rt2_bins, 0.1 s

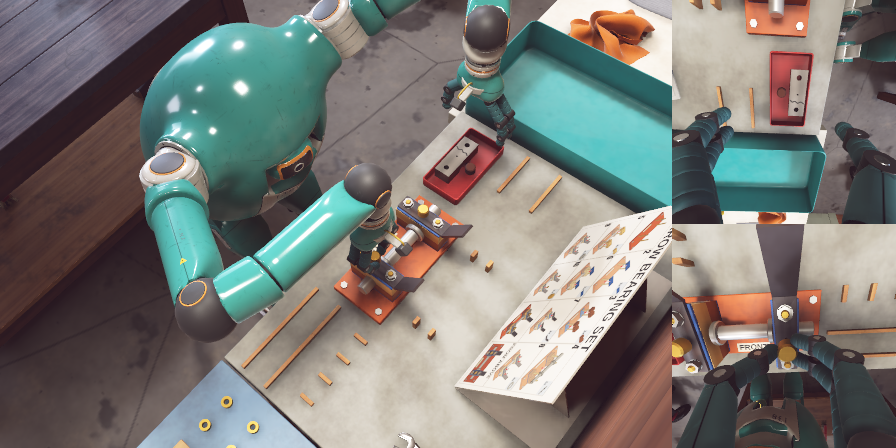R 429 -86 122, -1 1 -100, -4 -100 -1, 12, tips 0 -14 145, 12 15 146, -12 15 146. L 421 236 175, 0 0 -100, -100 4 0, 115, tips 0 66 145, 12 -65 147, -12 -65 147. Base. Camera 816 -483 1209, -39 32 -86, 76 64 -11

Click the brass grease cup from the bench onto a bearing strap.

0 128 128 125 128 128 128 255 128 129 128 128 128 128 128 128 128 128 128 128 128 128 128 22 128 128 128 128 128 128 128 128 128 128 128 128
